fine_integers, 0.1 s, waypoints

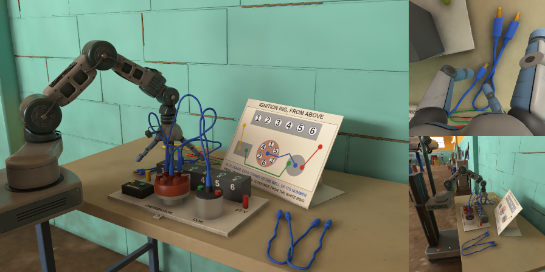R 588 2 21, 0 0 -100, 75 66 0, 35, tips 0 -23 157, 124 0 138, 0 31 161, -124 0 138. Base. Camera -398 -1075 529, 71 65 -27, 67 -74 -2
58815,211,2054,-12902,-28632,5,3454,0,-2283,15729,12442,0,13771,0,3071,16051,-12412,0,13768,0,0,0

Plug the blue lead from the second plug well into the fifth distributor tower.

58675,34,2512,-12728,-28725,-29,2557,0,-2256,15718,12439,0,13774,0,2316,15752,-12416,0,13763,6,0,8
